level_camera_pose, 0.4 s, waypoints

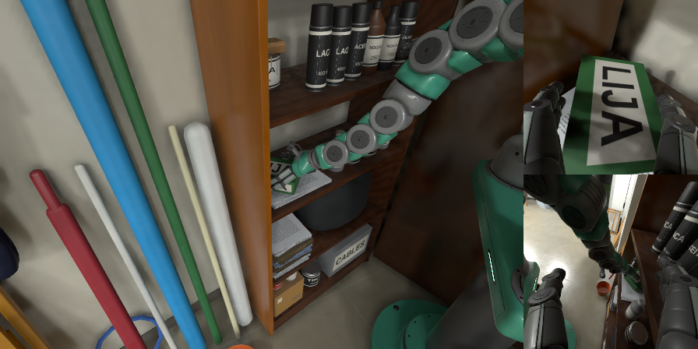R 428 201 725, -76 30 -58, -64 -22 73, 126, tips 0 -75 146, 12 74 147, -12 74 147. L 28 526 707, -73 55 41, 38 -18 91, 126, tips 0 77 145, 12 -74 147, -12 -74 147. Camera 950, -2 61 79, 100 4 0
R607550431424530442436478573126t500500500i500500500m500500500 L507631427427555541538482591126t500500500i500500500m500500500

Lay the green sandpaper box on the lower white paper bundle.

L507631428427557539537485592126t500499501
